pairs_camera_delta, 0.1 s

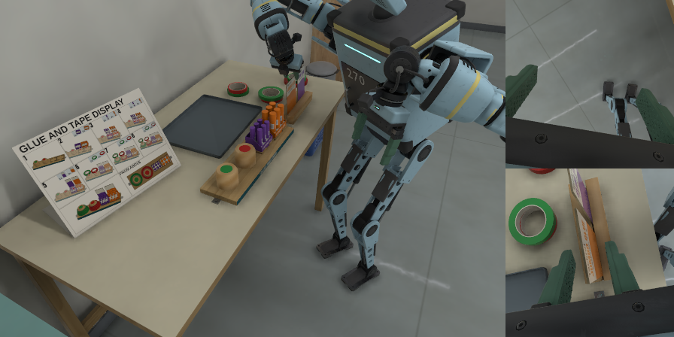R 149 -360 1424, 27 29 92, 90 26 -35, 34. L 291 -54 910, -15 82 55, -35 -57 74, 110. Base. Camera 833, -3 -77 -64

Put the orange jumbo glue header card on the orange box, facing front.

R: position x=+0 y=+1 z=+1 rotation rx=+0.0 ry=+0.0 rz=+0.0 | L: position x=+0 y=+0 z=+0 | base forward=+0 left=+0 turn_left=+0.0
